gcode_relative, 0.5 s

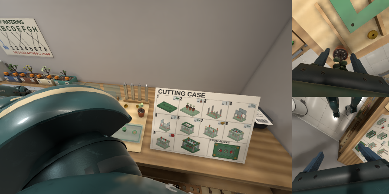R 329 -125 383, 0 0 -100, 0 100 0, 110. L -121 689 54, 1 0 -100, -8 -100 0, 66. Base. Head 53 38. Camera 81 69 540, 47 62 -62, 80 -61 0

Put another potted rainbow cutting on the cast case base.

T2 G91 G1 X0.0 Y-0.5 Z-6.0 A0.0 B0.0 C-0.5 S63.4
